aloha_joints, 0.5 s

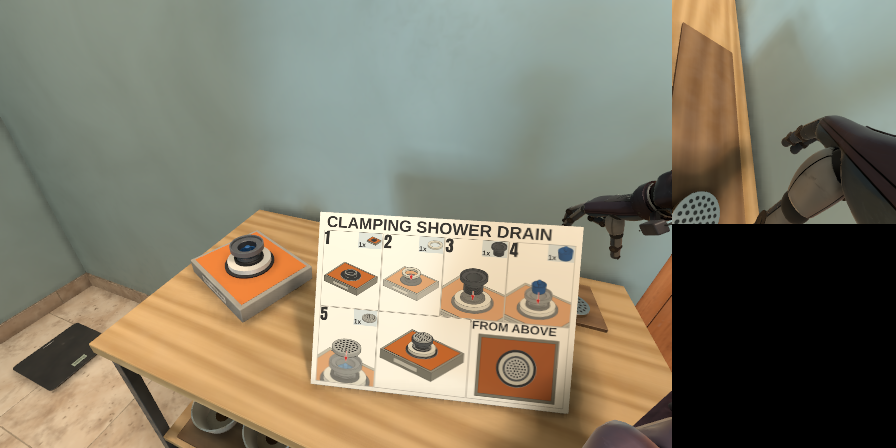R joints 87 112 -72 50 104 -65 -53, 166 -761 185, 1 -23 -97, 95 -29 8, 81, tips 13 -8 104, 20 86 105, 5 87 105, -8 34 56, -18 33 50. Torso joints 621. Base. Head -41 31. Camera 116 -64 525, 64 -56 -52, -66 -75 0
[1.518, 1.958, -1.264, 0.865, 1.823, -1.137, -0.930, 1.00, 0.013, -0.008, 0.104, 0.020, 0.086, 0.105, 0.005, 0.087, 0.105, -0.008, 0.034, 0.056, -0.018, 0.033, 0.050, 0.621, 0.000, 0.000, 0.000, -0.720, 0.549]

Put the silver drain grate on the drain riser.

[1.741, 1.955, -1.736, 0.800, 1.909, -0.920, -1.035, 1.00, 0.013, -0.008, 0.104, 0.020, 0.086, 0.105, 0.005, 0.087, 0.105, -0.008, 0.033, 0.055, -0.018, 0.034, 0.049, 0.621, 0.000, 0.000, 0.000, -0.721, 0.549]
